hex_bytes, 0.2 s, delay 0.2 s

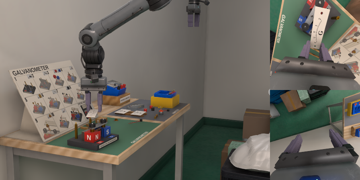R 362 25 2382, 0 100 0, -50 0 -87, 94. L -156 337 1438, 0 100 0, -100 0 4, 33. Base. Camera 452, 0 18 98, 100 -1 0

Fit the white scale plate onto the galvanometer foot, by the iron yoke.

80080080080080080000085F8807F38077F73E5FFF800800800
